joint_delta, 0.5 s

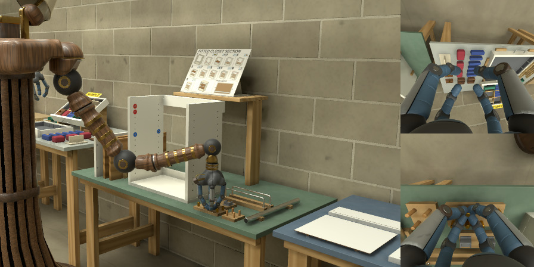R joints 51 30 7 77 -3 -107 -96, 463 -787 34, 1 0 -100, 78 62 1, 5, tips 0 -12 179, 13 0 179, 0 13 179, -12 0 179. L joints 97 74 -61 127 75 -105 -28, 499 599 463, 38 15 -91, -65 74 -15, 49, tips 0 35 179, 35 0 179, 0 -34 179, -35 0 179. Torso joints 347. Base. Camera -1246 -1972 726, 79 58 -16, 60 -80 2

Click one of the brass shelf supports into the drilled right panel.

R499504496546495457500495t500517489i474500484m500475484r523500484 L500500500500500500500501t500500500i500500500m500500500r500500500 B500500500
